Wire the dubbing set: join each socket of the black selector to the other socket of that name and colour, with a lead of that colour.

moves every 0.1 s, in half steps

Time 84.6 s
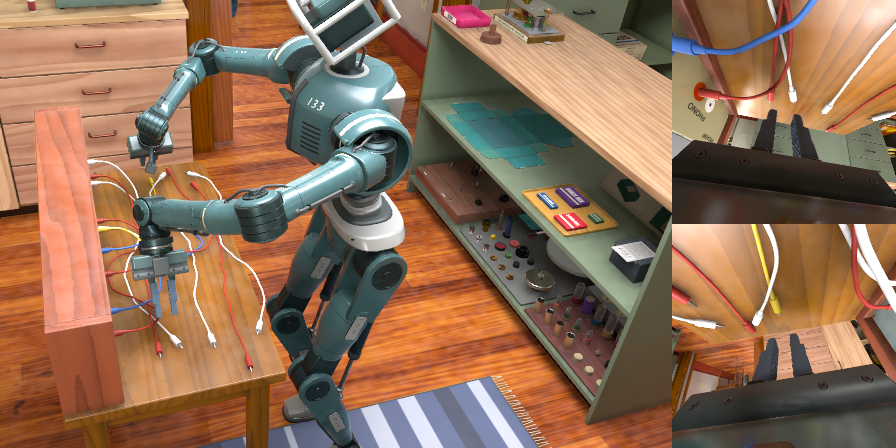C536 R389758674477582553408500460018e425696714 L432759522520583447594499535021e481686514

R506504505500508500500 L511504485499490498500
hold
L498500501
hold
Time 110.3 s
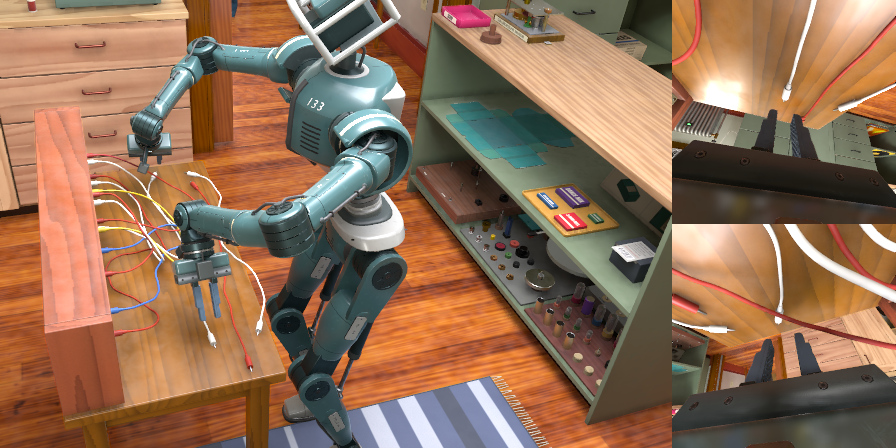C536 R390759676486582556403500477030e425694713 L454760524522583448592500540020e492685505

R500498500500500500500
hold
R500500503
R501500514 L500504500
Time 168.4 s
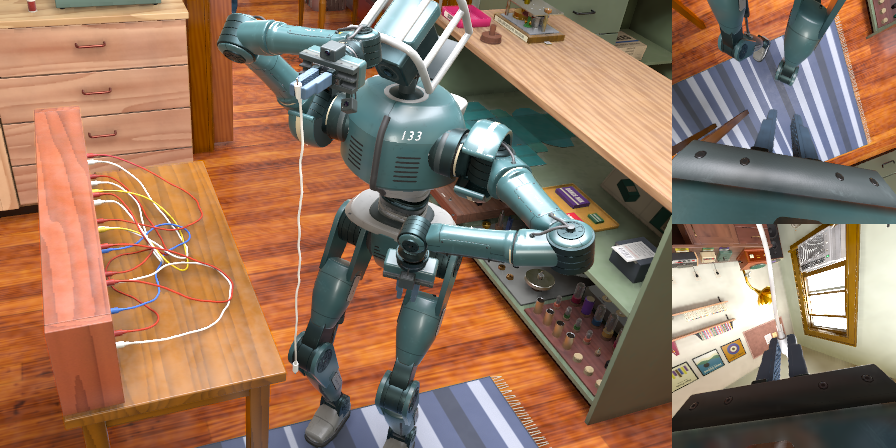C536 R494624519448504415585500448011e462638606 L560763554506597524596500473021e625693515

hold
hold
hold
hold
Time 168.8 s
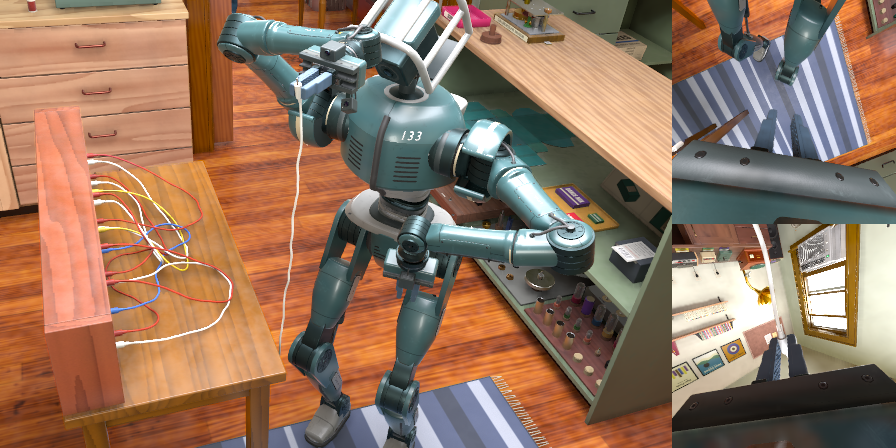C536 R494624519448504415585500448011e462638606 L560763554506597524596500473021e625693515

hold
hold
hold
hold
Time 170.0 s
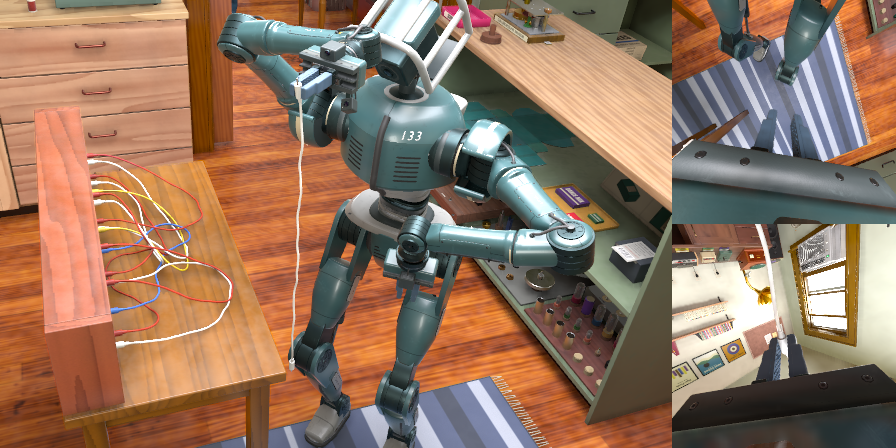C536 R494624519448504415585500448011e462638606 L560763554506597524596500473021e625693515

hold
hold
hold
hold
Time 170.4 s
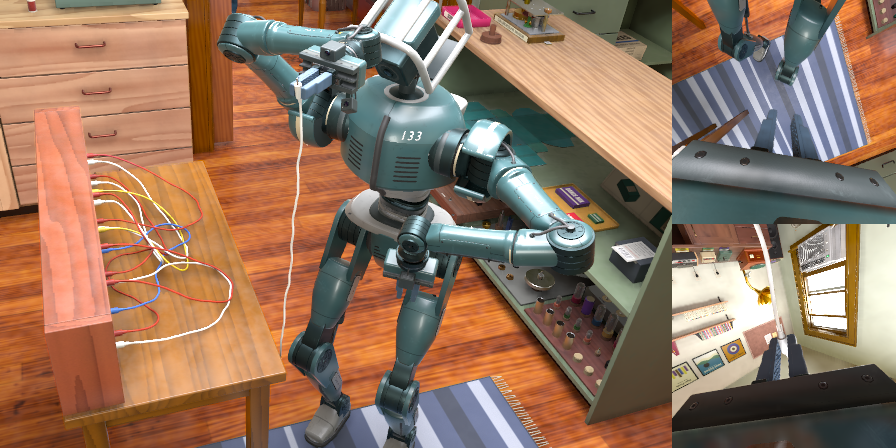C536 R494624519448504415585500448011e462638606 L560763554506597524596500473021e625693515

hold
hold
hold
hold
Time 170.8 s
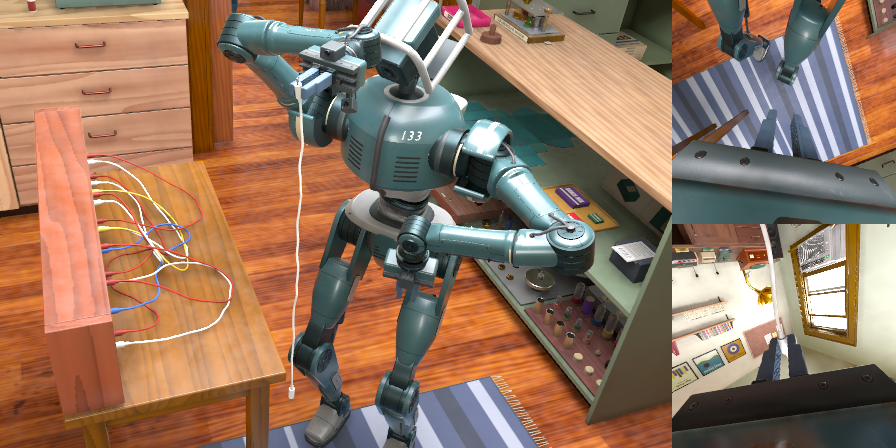C536 R494624519448504415585500448011e462638606 L560763554506597524596500473021e625693515

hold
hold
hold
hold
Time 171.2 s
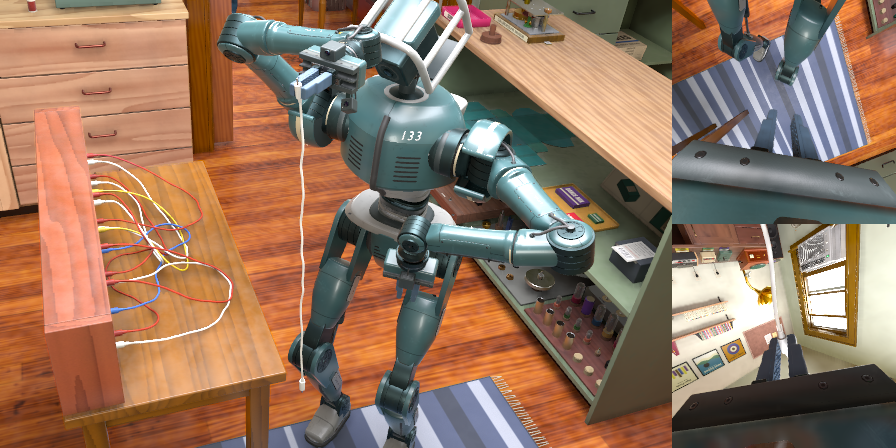C536 R494624519448504415585500448011e462638606 L560763554506597524596500473021e625693515

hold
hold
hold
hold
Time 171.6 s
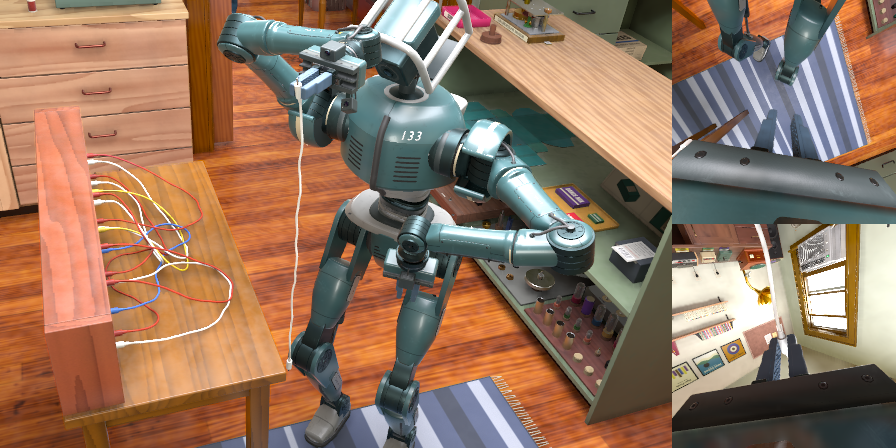C536 R494624519448504415585500448011e462638606 L560763554506597524596500473021e625693515

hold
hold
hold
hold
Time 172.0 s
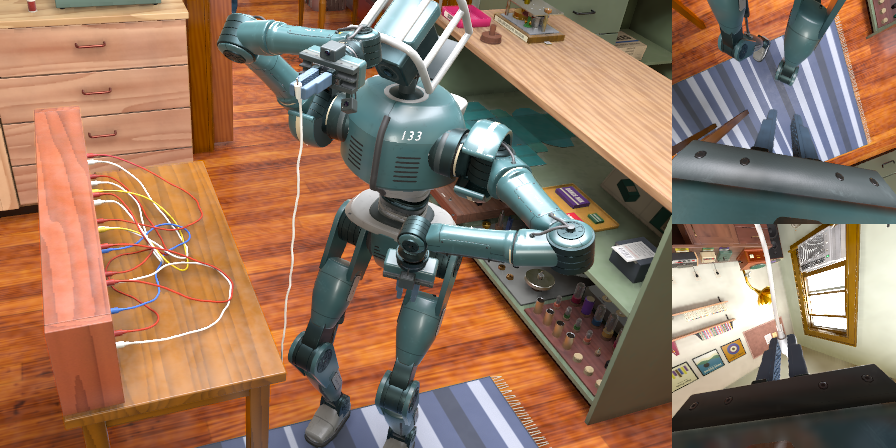C536 R494624519448504415585500448011e462638606 L560763554506597524596500473021e625693515

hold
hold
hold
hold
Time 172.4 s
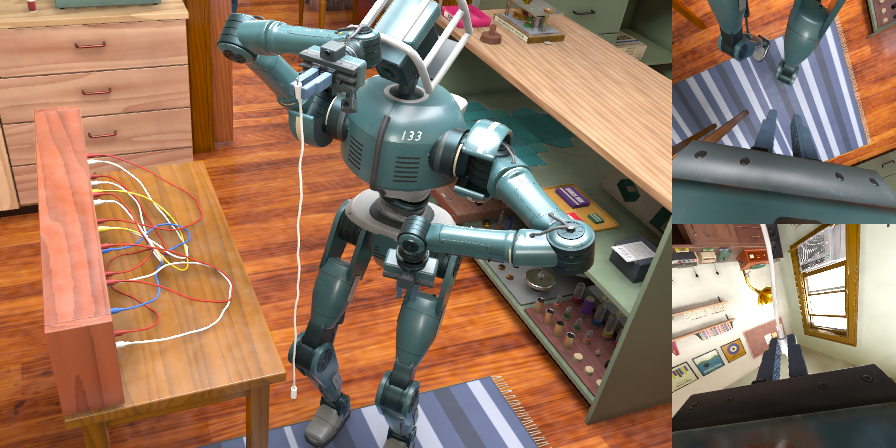C536 R494624519448504415585500448011e462638606 L560763554506597524596500473021e625693515

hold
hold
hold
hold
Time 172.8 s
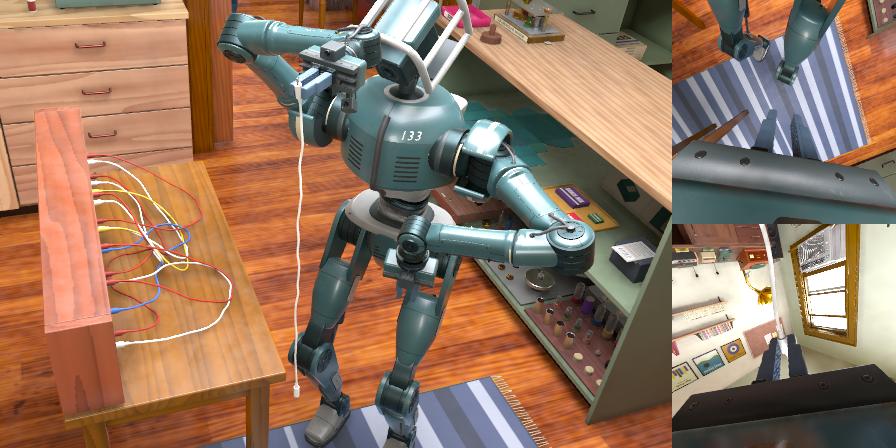C536 R494624519448504415585500448011e462638606 L560763554506597524596500473021e625693515

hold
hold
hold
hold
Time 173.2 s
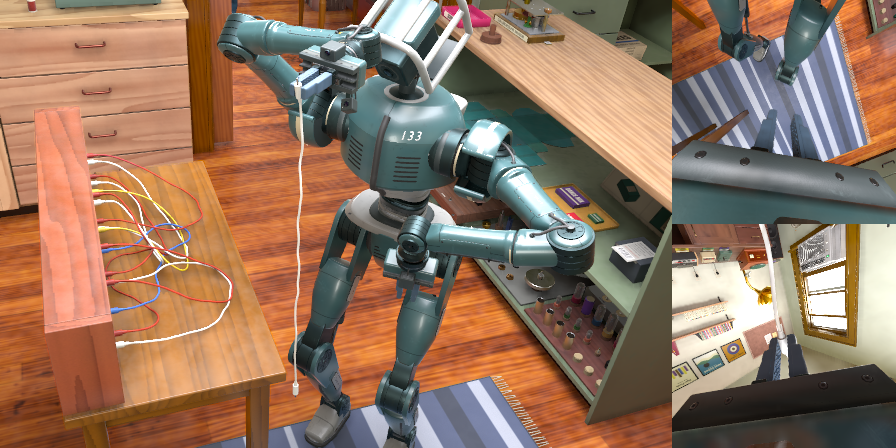C536 R494624519448504415585500448011e462638606 L560763554506597524596500473021e625693515

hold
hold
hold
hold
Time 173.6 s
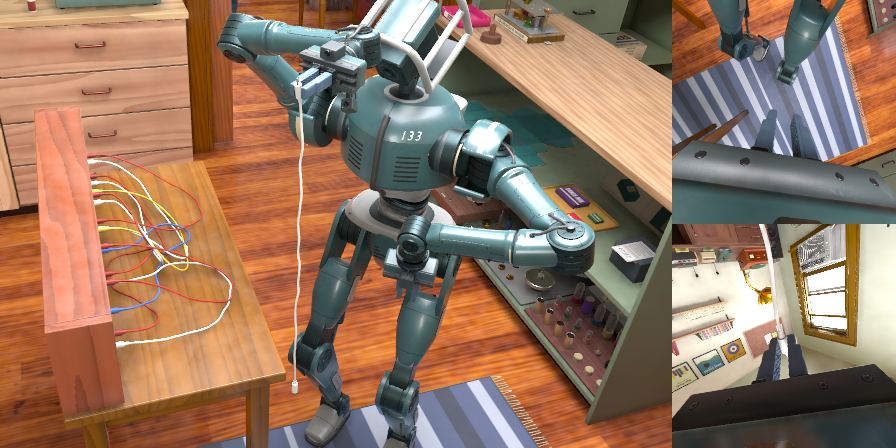C536 R494624519448504415585500448011e462638606 L560763554506597524596500473021e625693515

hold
R500486500498502501500
R500470500497504502500
R500444500497504502500
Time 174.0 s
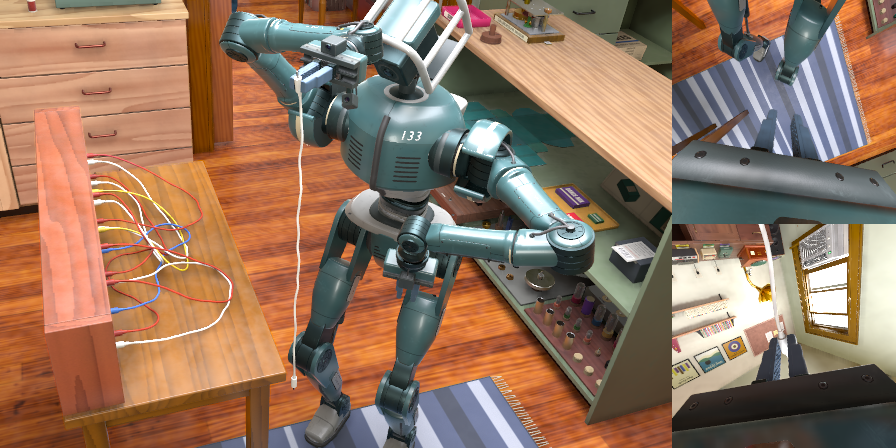C536 R494620519446502416584500446011e463637606 L560763554506597524596500473021e625693515

R500424500497504502500
R500406500495504504500e537472507
R499398498495504504500e543470508
R490394497497504502500
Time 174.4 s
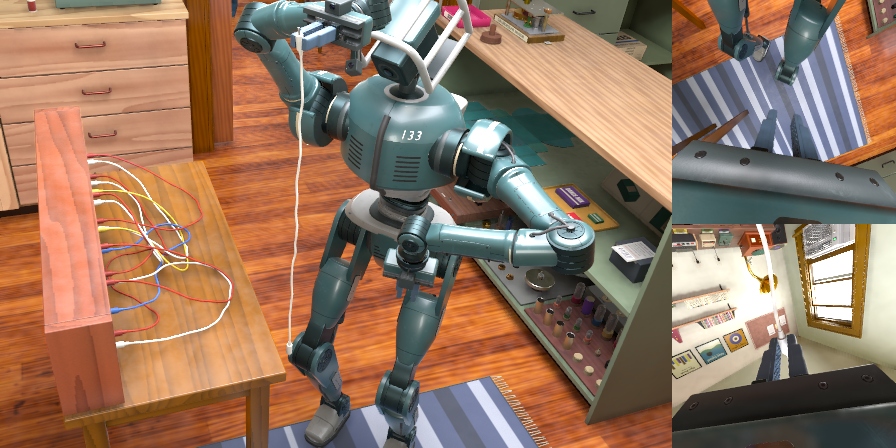C536 R494600519443500418582500443011e470632607 L560763554506597524596500473021e625693515

R482396496497504502500
R470408492495504504500
R460424489
R453448487497502502500
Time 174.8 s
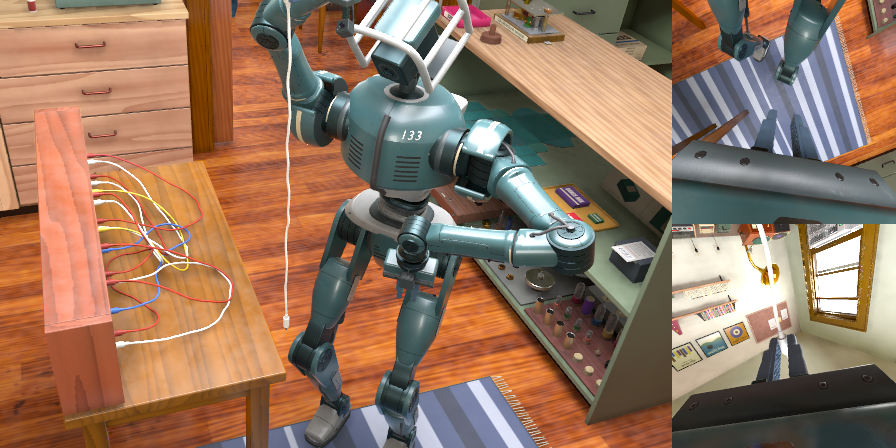C536 R487582517442498419581500442011e478629606 L560763554506597524596500473021e625693515

R451470486
R451488484
R451496484
R452500485e482506503
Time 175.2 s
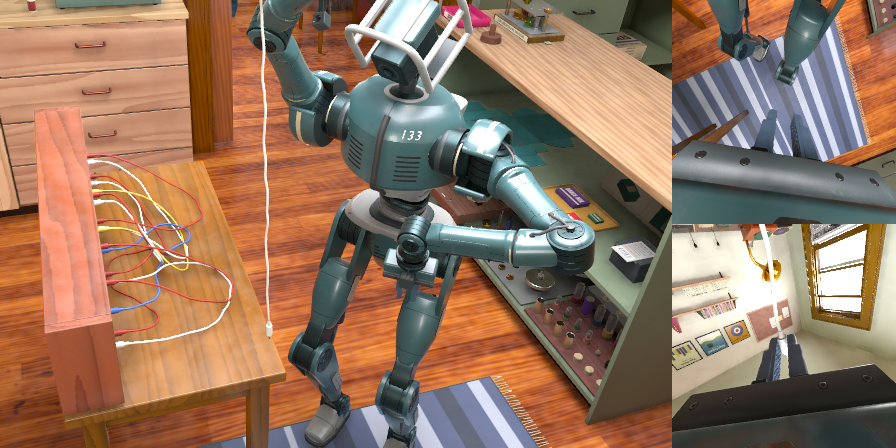C536 R477580513441497419581500441011e477631605 L560763554506597524596500473021e625693515

R451500486
R452500488
R451502486
R451504484
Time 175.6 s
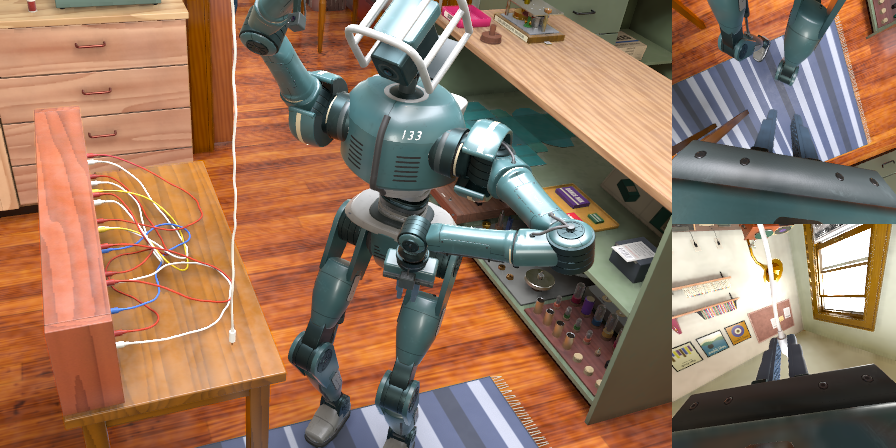C536 R466580511441497419581500441011e473632604 L560763554506597524596500473021e625693515

R452506485
R455518486502500499500
R456532487503500498500
R462548495505500496500
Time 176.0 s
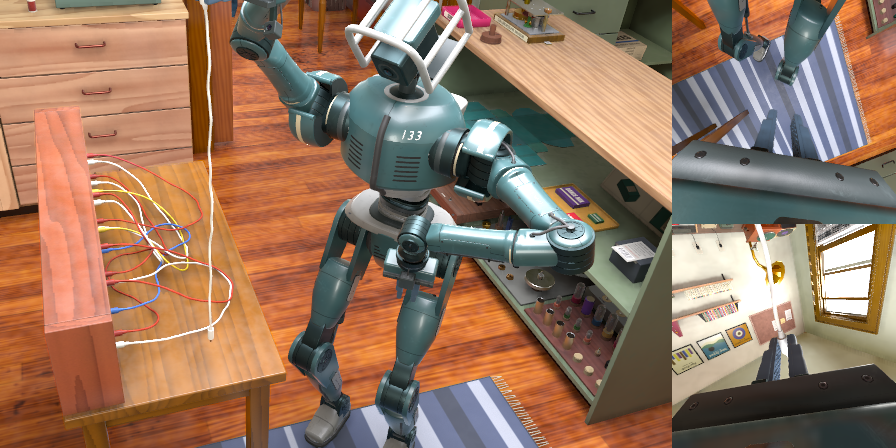C536 R457585508441498419581500441011e468635604 L560763554506597524596500473021e625693515

R469558505506500495500
R480564520506500495500e445518530
R482566530508500494500e445516537
R484566539508500494500
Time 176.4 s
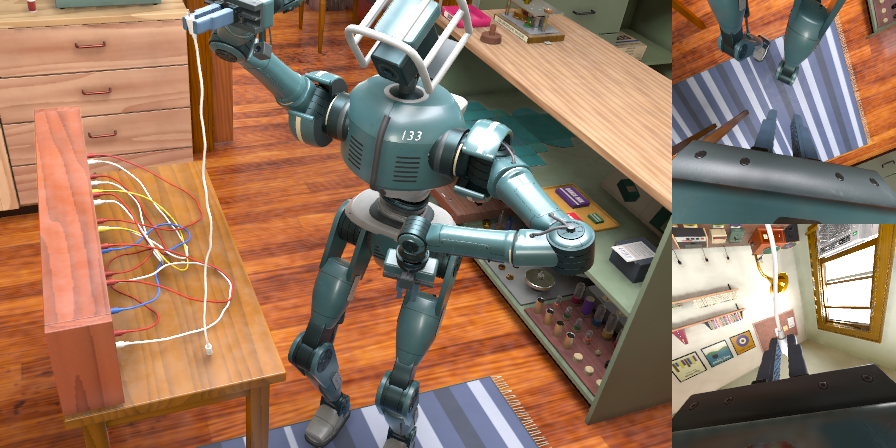C536 R453596511441503419581500441011e457639609 L560763554506597524596500473021e625693515

R484566543508500494500
R483566544508500494500
R482564543508500494500
R485556538508500494500
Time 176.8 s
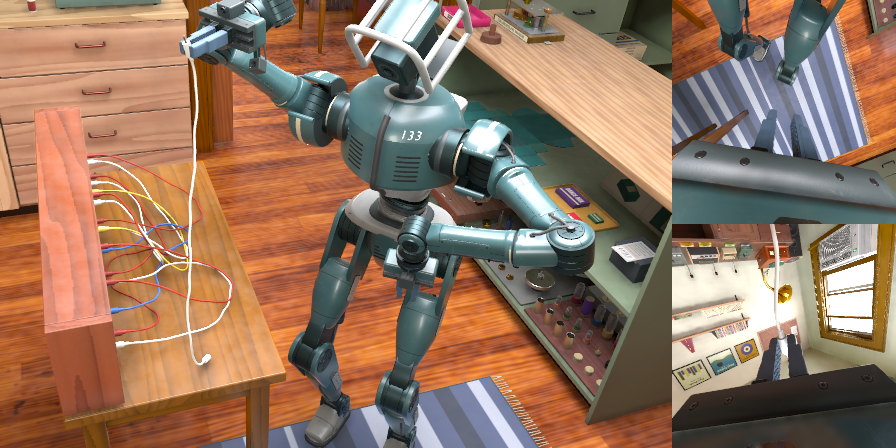C536 R449612522442510419581500441011e446645617 L560763554506597524596500473021e625693515

R489546533508500494500e473514532
R494532522
R495518514
R498510504
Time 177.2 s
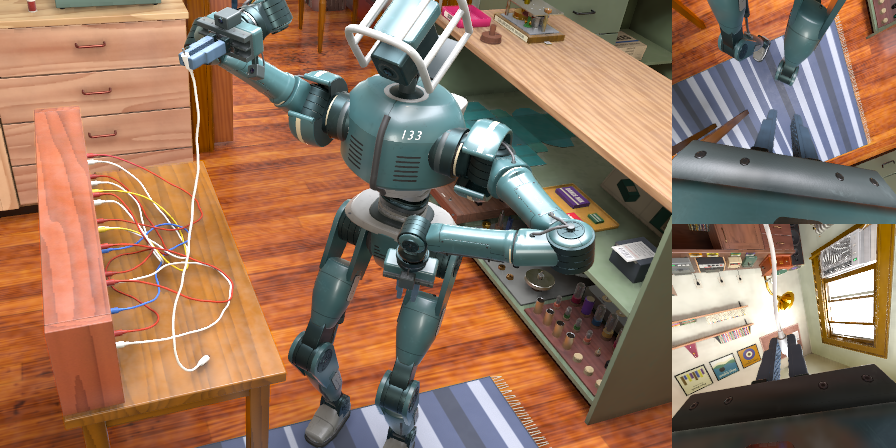C536 R448617526442514420581500441011e441647622 L560763554506597524596500473021e625693515

hold
hold
hold
hold
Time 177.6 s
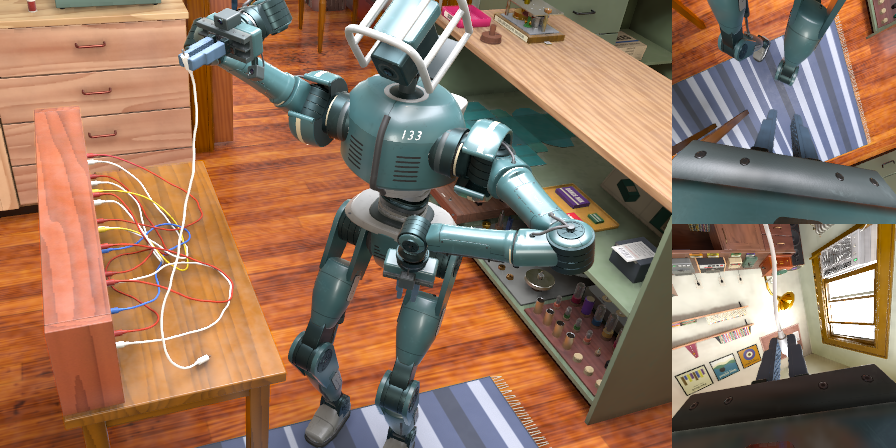C536 R448618526442514420581500441011e441648622 L560763554506597524596500473021e625693515

hold
hold
hold
hold
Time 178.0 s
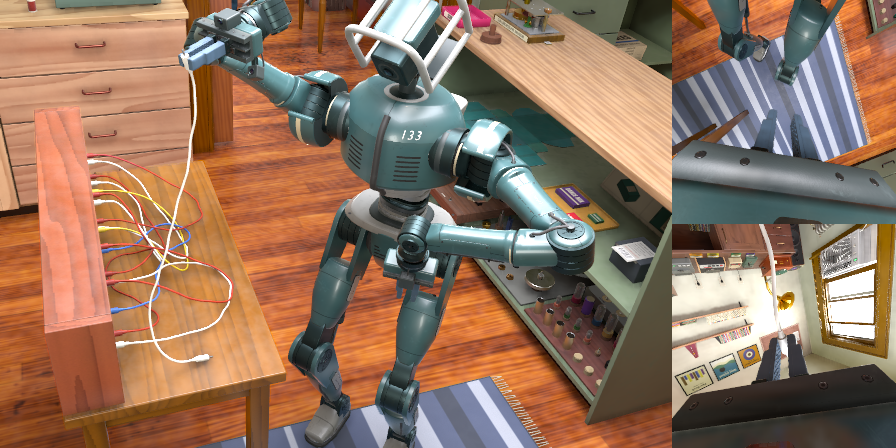C536 R448618526442514420581500441011e441648622 L560763554506597524596500473021e625693515

hold
hold
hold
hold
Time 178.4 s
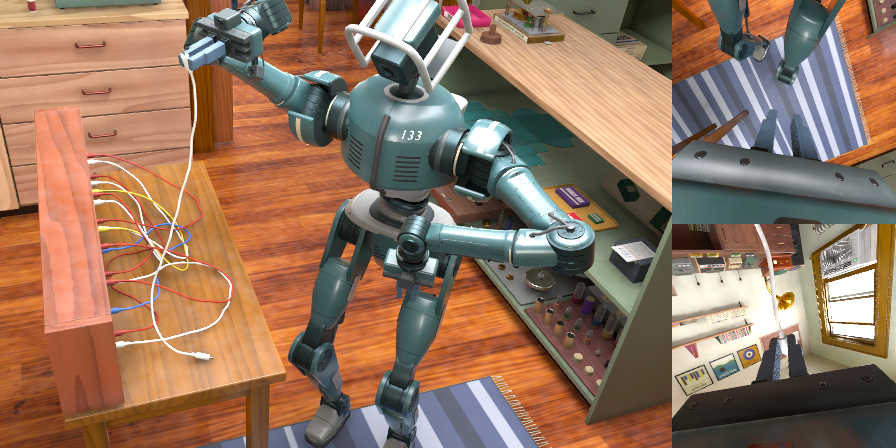C536 R448618526442514420581500441011e441648622 L560763554506597524596500473021e625693515

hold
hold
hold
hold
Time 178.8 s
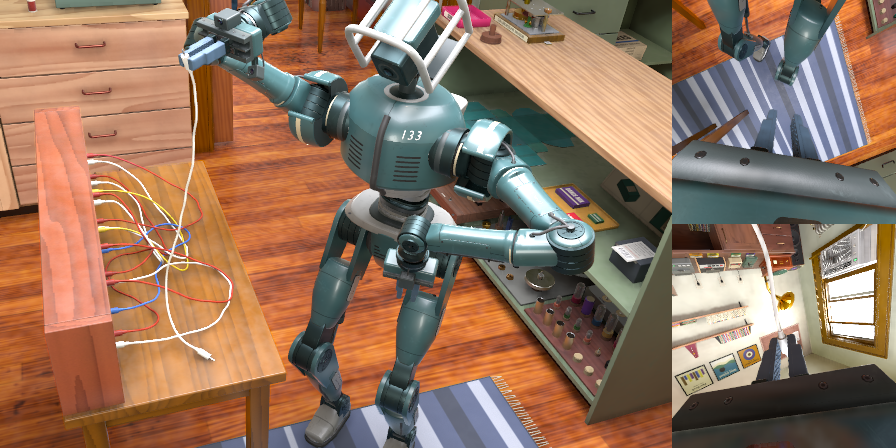C536 R448618526442514420581500441011e441648622 L560763554506597524596500473021e625693515

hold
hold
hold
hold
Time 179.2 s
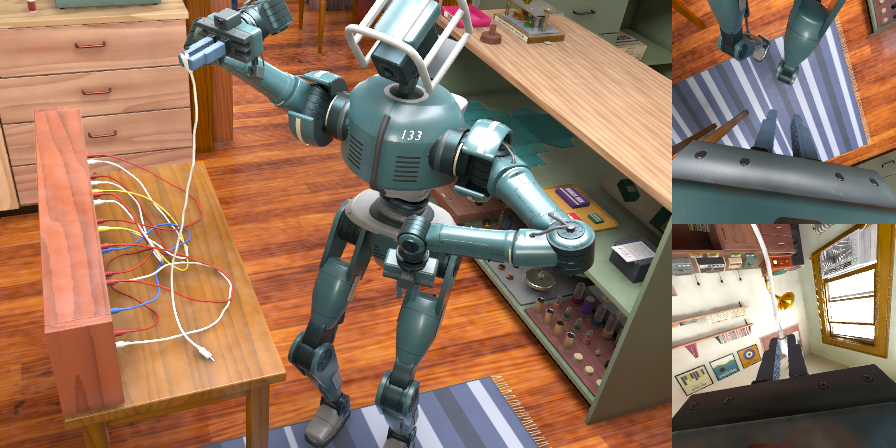C536 R448618526442514420581500441011e441648622 L560763554506597524596500473021e625693515

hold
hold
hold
R495510511500502497500
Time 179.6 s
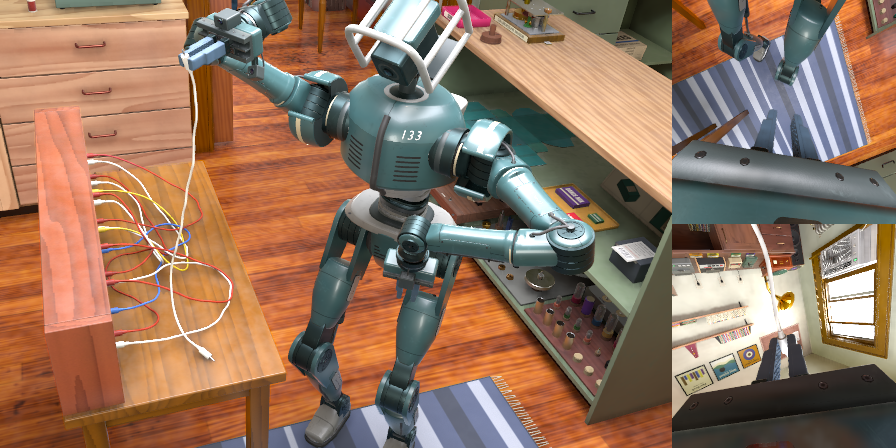C536 R448618526442514420581500441011e441648622 L560763554506597524596500473021e625693515

R489524523504504495500
R479544542506506491500
R471560558508508487500
R464574570510510483500
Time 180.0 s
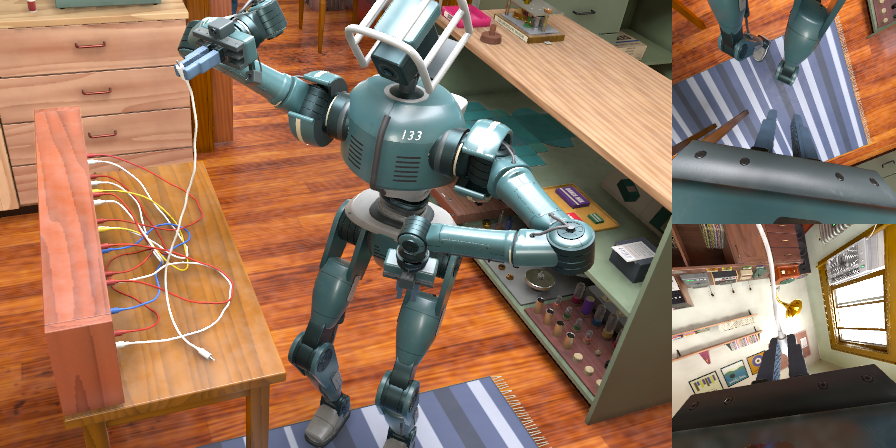C536 R443628536440521423578497438011e437652628 L560763554506597524596500473021e625693515

R462582577512512482500e467536561
R463586581510512480500e471538565
R464586583510512480500e474542566
R464584580510514480500e475546565
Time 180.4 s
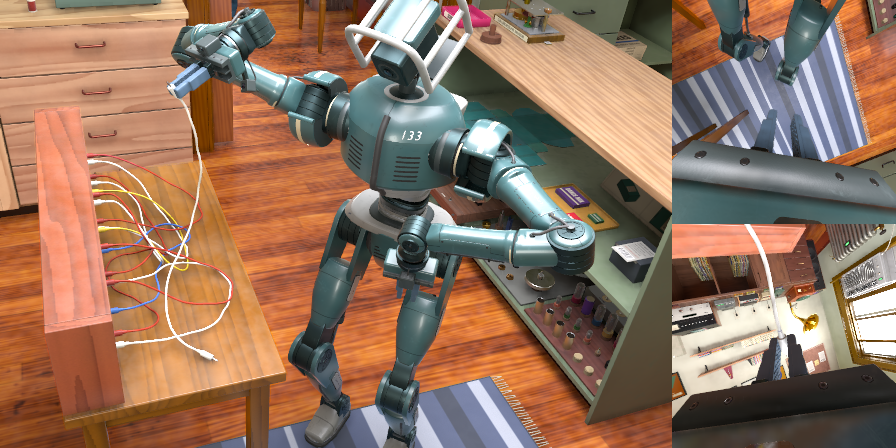C536 R435646553437535431572491431011e430660641 L560763554506597524596500473021e625693515

R464584580509514481500
R465586582508516480500
R468586582506516478500
R468584582506516478500
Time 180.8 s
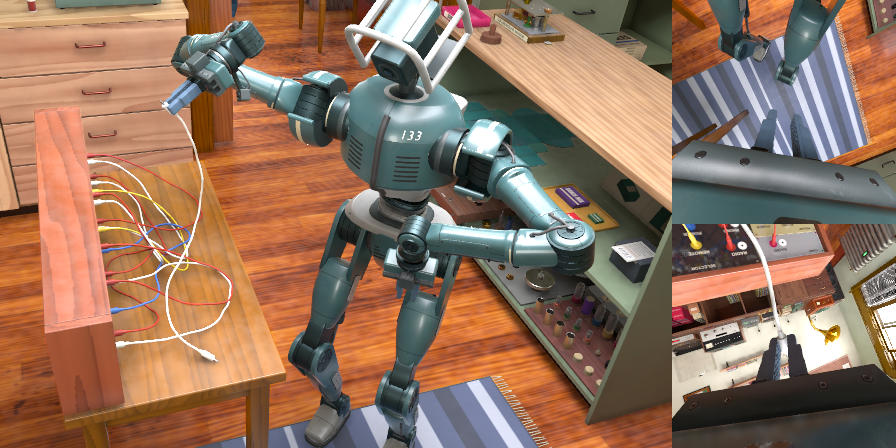C536 R429664570436547440562485423011e426672656 L560763554506597524596500473021e625693515

R468584582508518477500
R469584584507520475500
R471584583505522476500
R472584584507524475500
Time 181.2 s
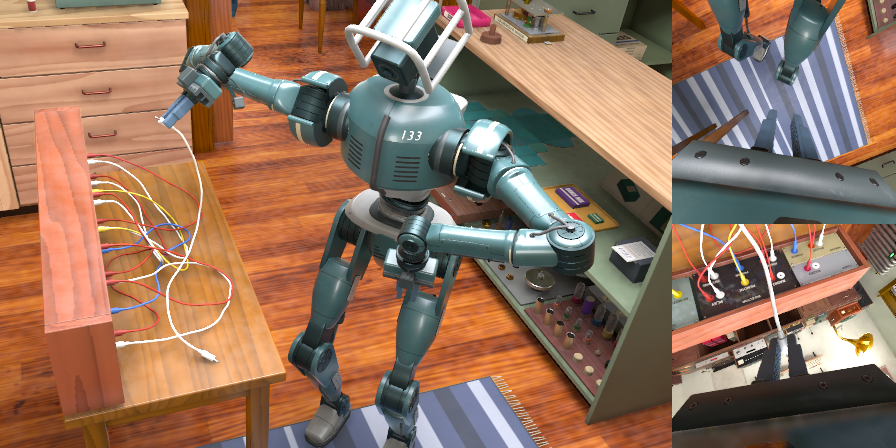C536 R422681587437560451547479414011e428684671 L560763554506597524596500473021e625693515

R473586586507526473500
R476584586507530473500
R477586588510532473500
R477584588512534472500e534546550
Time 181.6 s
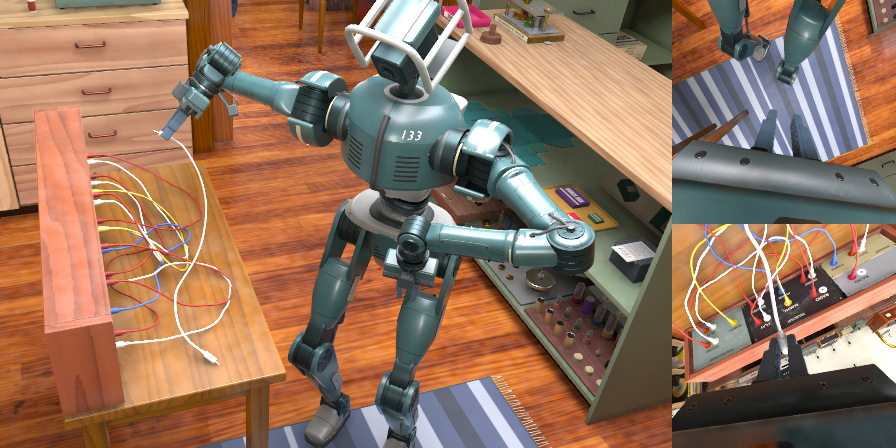C536 R417700606442575468523477405011e434695685 L560763554506597524596500473021e625693515

R480586588512536472500e536546546
R482584587511540475500
R483586589512540476500e546522553
R484584591510540476500e555502559
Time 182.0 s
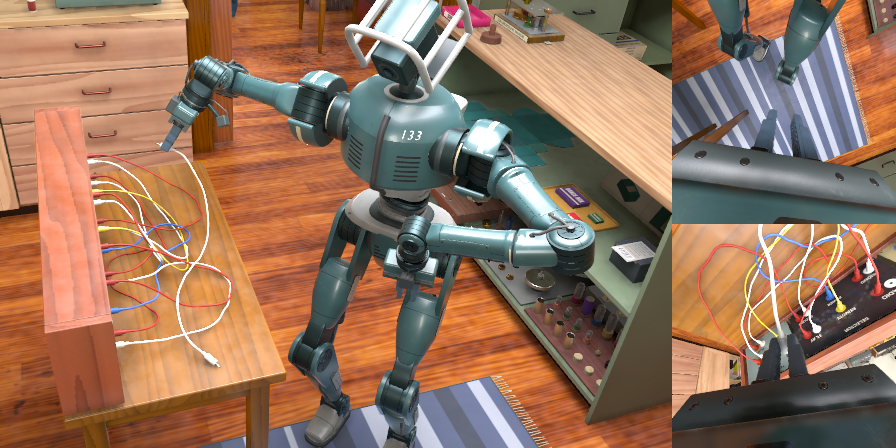C536 R413718624452587490491484402011e442703695 L560763554506597524596500473021e625693515

R485584592510542476500e557486558
R487584591509542479500e557476555
R488584590509542481500e553474546
R490582591509542481500e547486538
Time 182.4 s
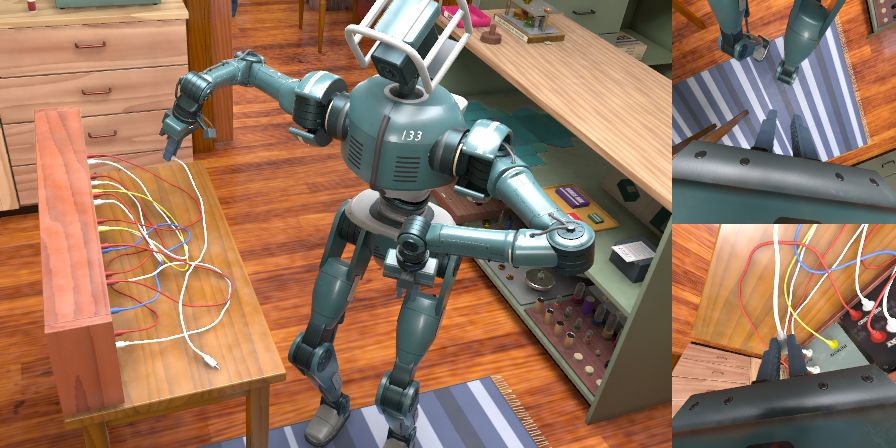C536 R411735643465593508460493409011e454699707 L560763554506597524596500473021e625693515

R491582593507540483500e542496527
R491584593504542485500e543506526
R490584596501542487500
R493584596497542490500
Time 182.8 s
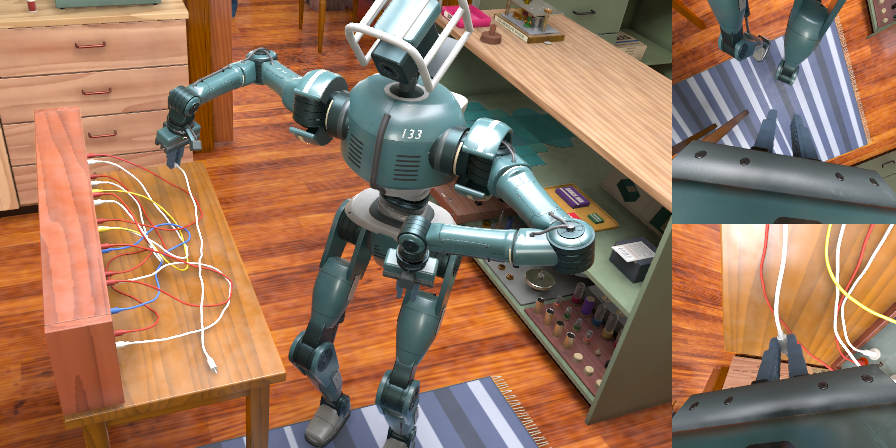C536 R409753663480596518434501425011e464699712 L560763554506597524596500473021e625692515

R494580593494540492500
R495572578492536496500e535516514
R496562560493528497500e527520510
R499548536494518499500
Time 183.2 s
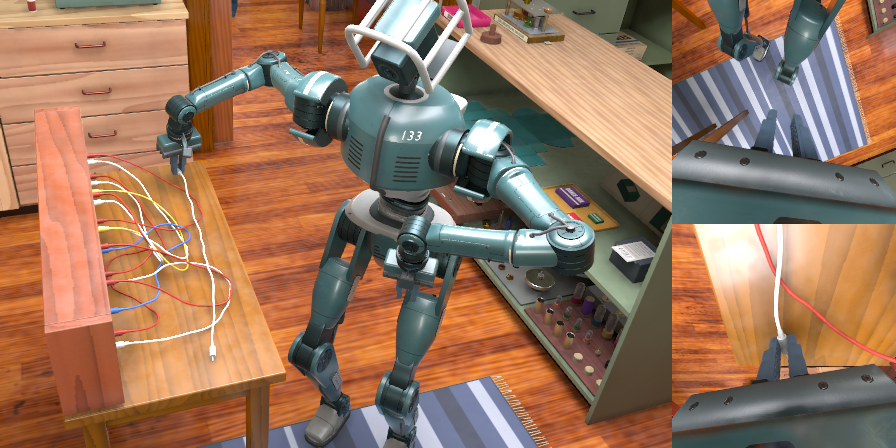C536 R408768678488598517418500442011e471702716 L560763554506597524596500473021e625693515

R499536516497510500500
R498524504
R498516501
R500508500501498502500
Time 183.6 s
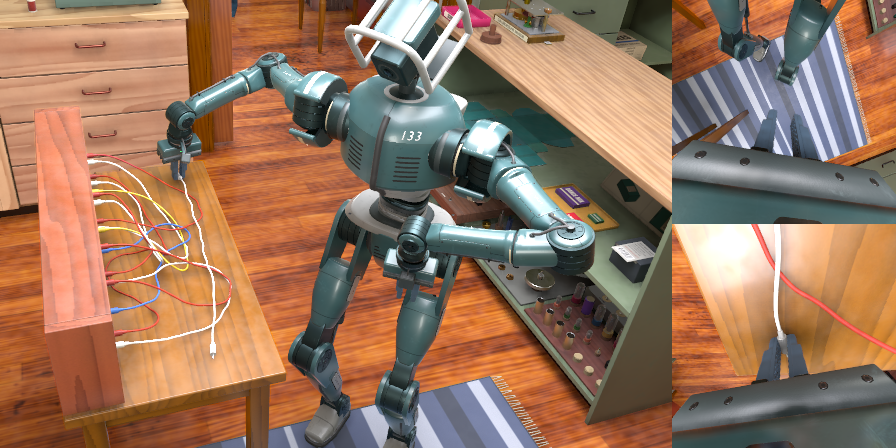C536 R408773679489598517417500445011e472703716 L560763554506597524596500473021e625693515

R502502499501498502513
R502500499
hold
hold
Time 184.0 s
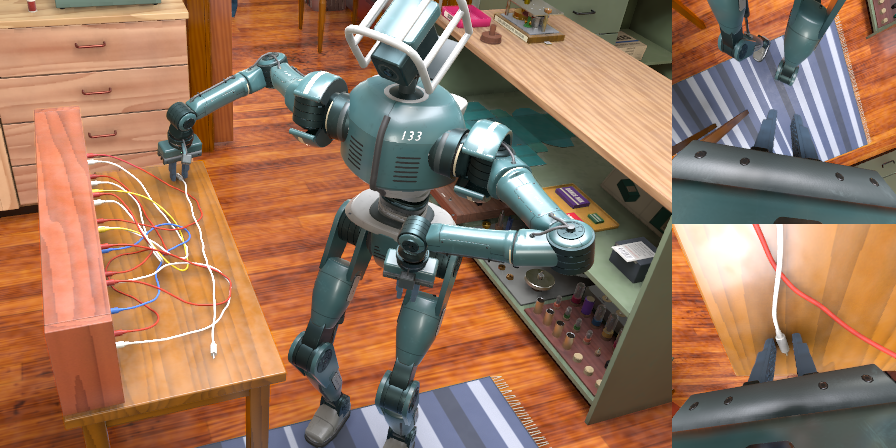C536 R408773679488598517417499444024e472703716 L560763554506597524596500473021e625693515

hold
hold
hold
hold
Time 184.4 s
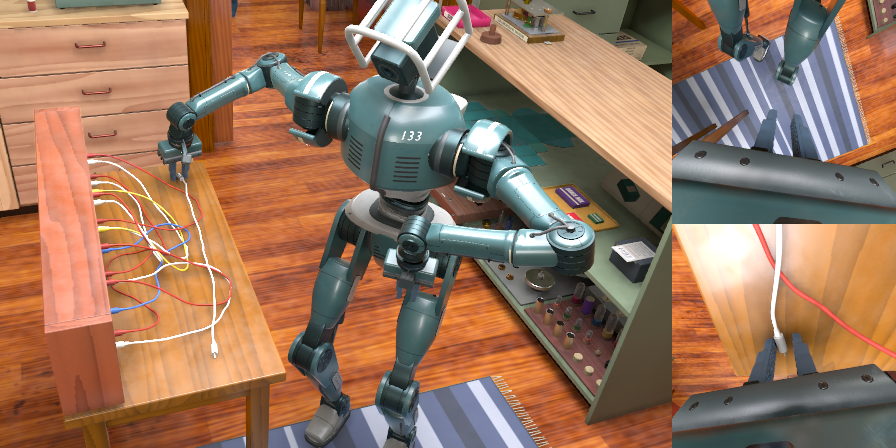C536 R408773679488598517417500444024e472703716 L560763554506597524596500473021e625693515

hold
hold
hold
hold
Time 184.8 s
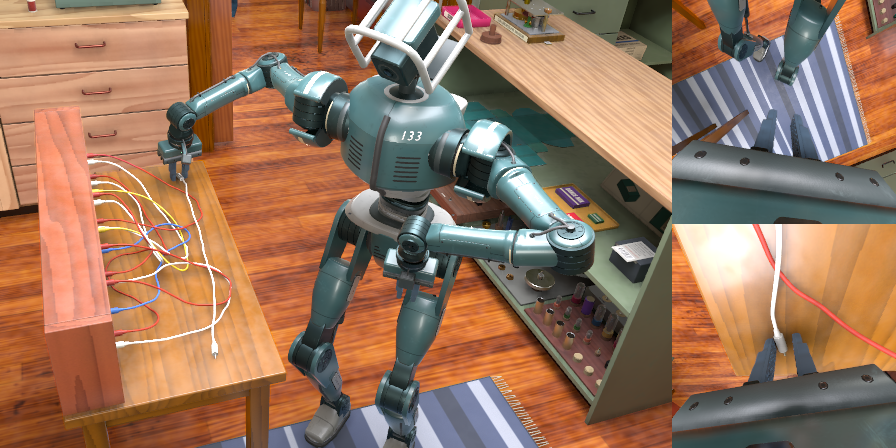C536 R408773679488598517417500444024e472703716 L560763554506597524596500473021e625693515

R500494500
R500486500500498500496
R500476500503498500500
R502468499506494505500
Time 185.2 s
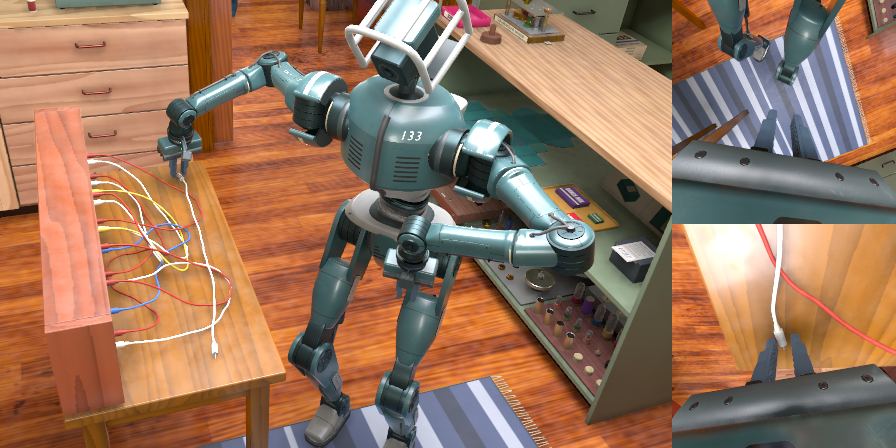C536 R408769679487597518418500443020e472702716 L560763554506597524596500473021e625693515

R503468498511488512500
R504472499517484517500e515490507
R505474496521480519500
R505476496524478520500
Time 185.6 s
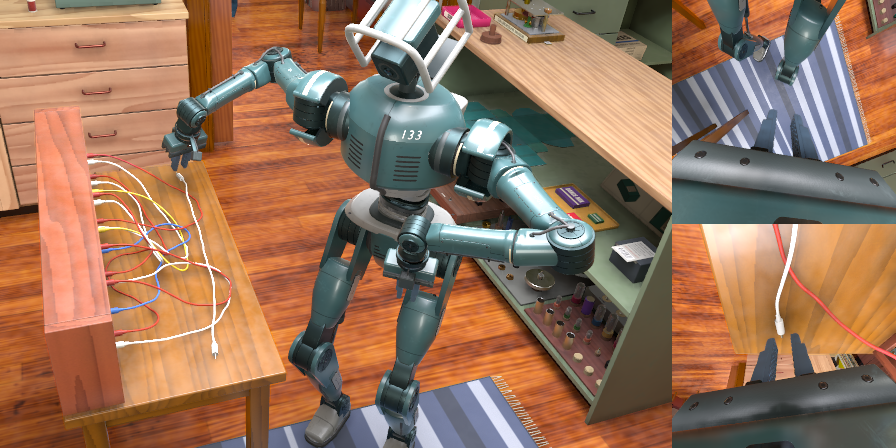C536 R409763678472592528426498433020e474699717 L560763554506597524596500473021e625693515

R505478496524478520500
R505478496521480519500
R505484496515486514500
R503490498510492510500
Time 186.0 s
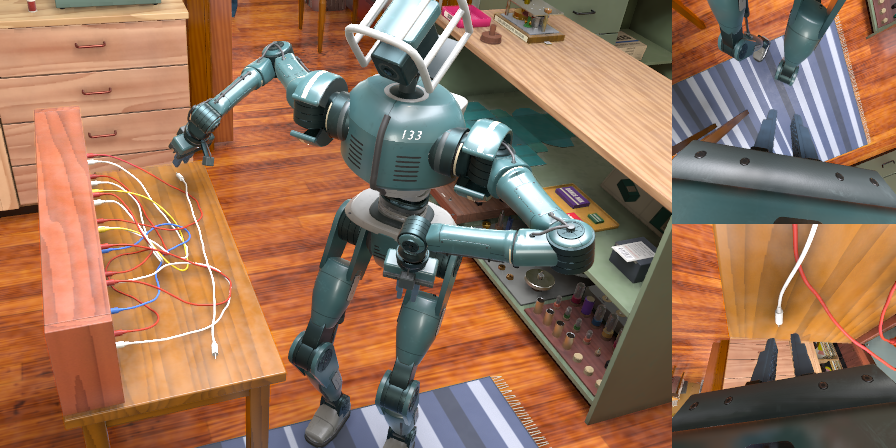C536 R410759678458583536435500424020e475695717 L560763554506597524596500473021e625693515

R502496499505496504500
R500498500
R498500501500500500500
hold
hold
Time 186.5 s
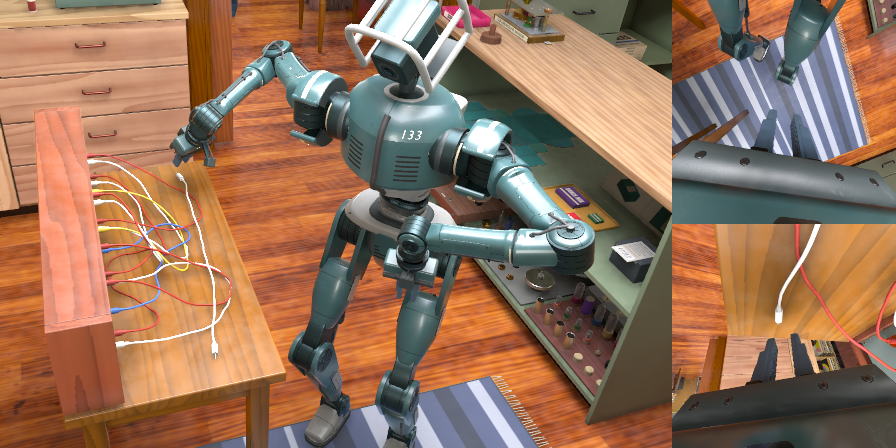C536 R410759678456582537436500423020e475695717 L560763554506597524596500473021e625693515

hold
R502500499 B500500499
R500500497500498500500 B501499498
R500500493 B501499497
R499500491500498500500 B501499496
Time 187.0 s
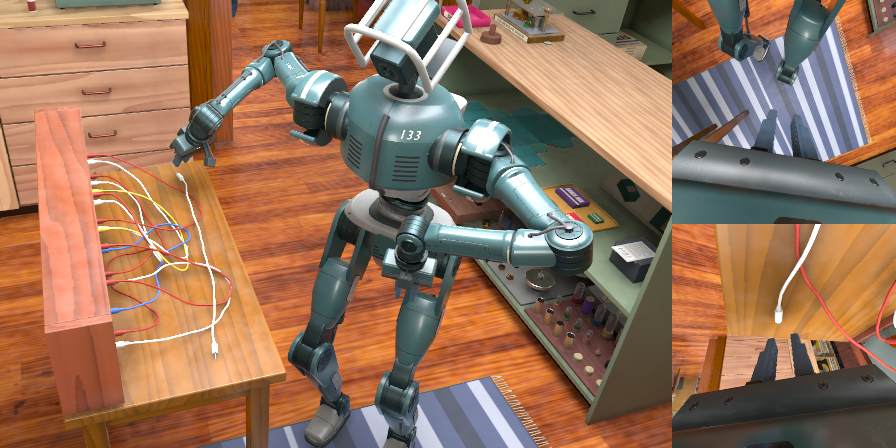C536 R410759678456582536436500423020e475695718 L559763554506597524596500473021e624693515

R499500488500498500500 B501499494
R499500486500496500500 B502498492
R500500483 B502498491
R500500480500496500500 B502497490
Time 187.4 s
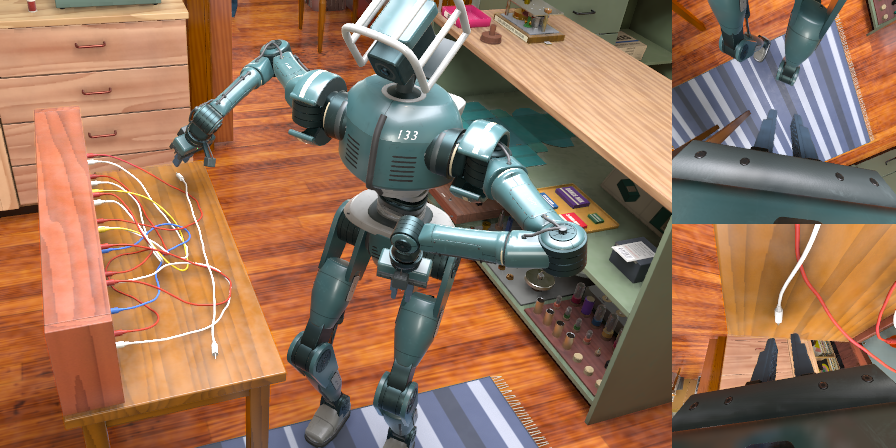C536 R410759678456582537436500423020e474695718 L556763554507597524596500470021e621693513

R501500477500496500500e488510497 B502497489
R500500476500494500500 B503497488
R498500474500494500500 B503497487
R500500473500494500500 B503496485
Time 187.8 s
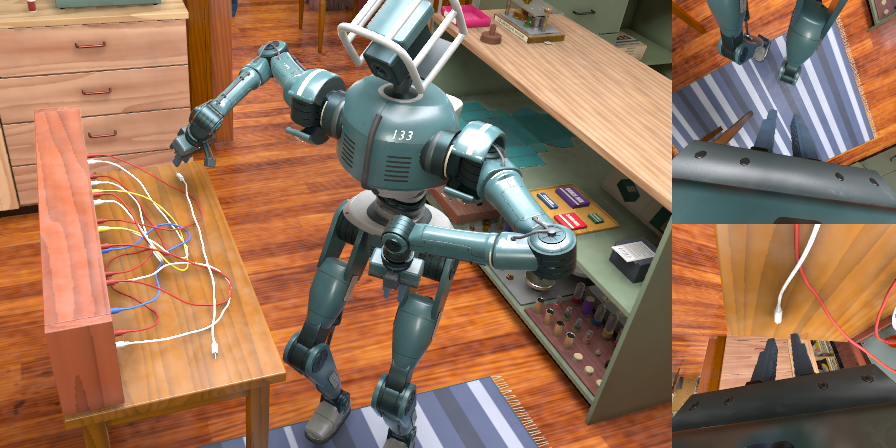C536 R410759677456582537436500423020e472696720 L552763553508597523594500467021e615693511

R501500470500494500500 B503496484
R499502468500494500500 B504496483
R500500466500492500500 B504496482
R501500464500492500500 B505495481
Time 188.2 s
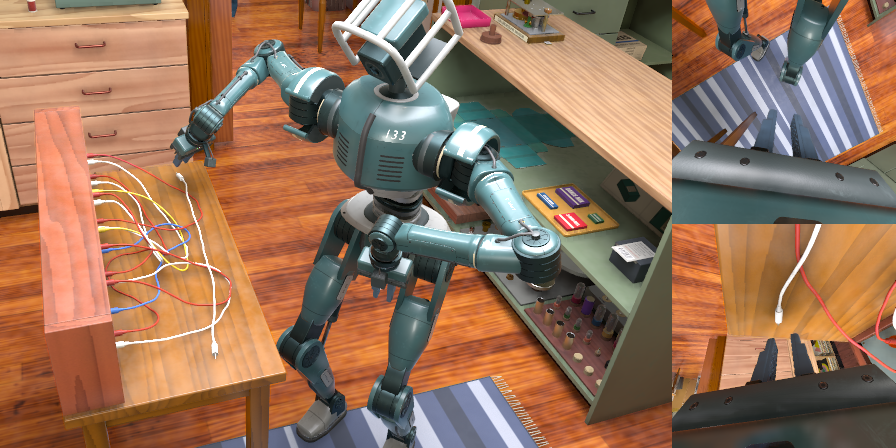C536 R410759677456582537436500423020e469696722 L546763553509597523593500462021e607693507

R500500463500492500500 B505495480
R499502461499492498500 B505495480
R500500458499492498500 B504494479
R501500460500492500500 B505494478
